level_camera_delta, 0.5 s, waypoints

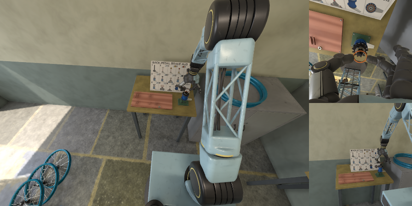R 279 706 678, -1 100 0, 100 1 7, 33, tips 0 -30 158, 30 100 173, 0 26 160, -30 101 174. Camera 867, 0 79 61, 100 0 0

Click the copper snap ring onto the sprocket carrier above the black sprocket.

R500525501500500500485t500502498i500500500m500495498r500500500
